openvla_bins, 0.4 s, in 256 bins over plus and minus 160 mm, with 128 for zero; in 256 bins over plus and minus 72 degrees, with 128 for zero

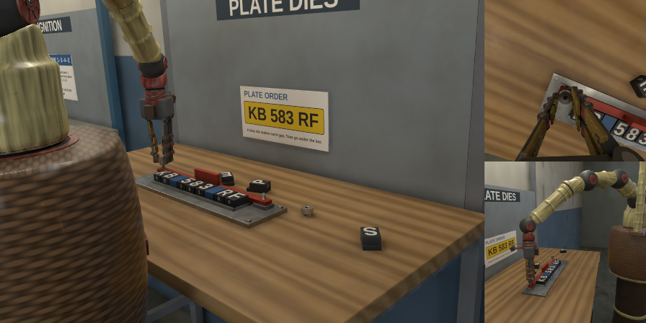R -246 -16 1477, 5 96 26, 93 5 -37, 28. Base. Camera 440, -6 -96 -27

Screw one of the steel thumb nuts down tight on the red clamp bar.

128 135 130 128 128 128 36 128 128 128
